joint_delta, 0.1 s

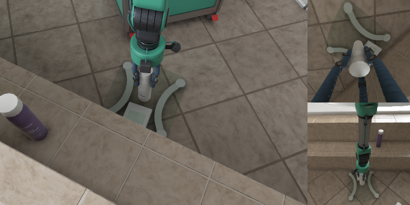R joints 25 91 14 70 5 4 25, 596 -261 172, 1 0 -100, 82 58 1, 48. Torso joints 41. Camera 1017 -437 905, -40 21 -89, 34 94 7

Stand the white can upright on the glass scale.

R499502498503473493527490
